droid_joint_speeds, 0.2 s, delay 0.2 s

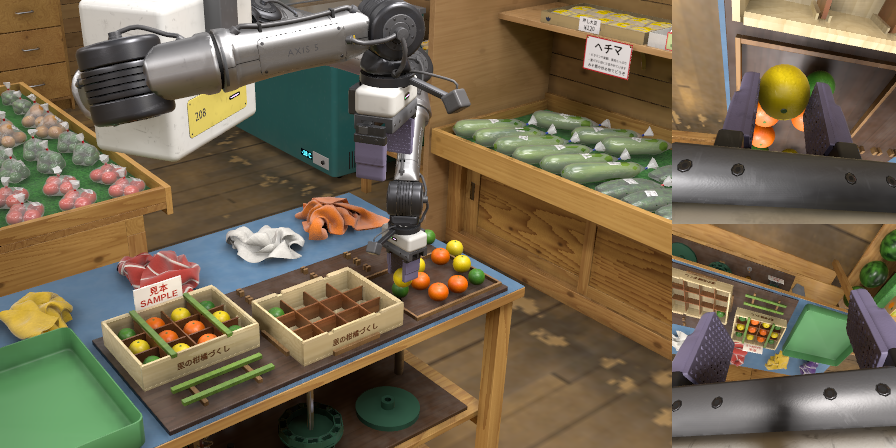R joints 117 51 -103 93 107 -97 42, 537 -313 608, 0 0 -100, 0 -100 0, 94. L joints 65 46 -116 106 55 -56 -45, 380 245 117, 0 1 -100, -86 50 0, 38. Torso joints 564. Base. Camera 901 -1306 1019, -36 82 -44, 92 40 0

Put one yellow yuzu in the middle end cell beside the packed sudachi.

[0.00, 0.00, 0.00, 0.00, 0.00, 0.00, 0.00, 0.00, -0.30, -0.38, 0.05, 0.34, -0.43, -0.45, 0.73, 0.62, 0.000, 0.000, 0.000, 0.00]
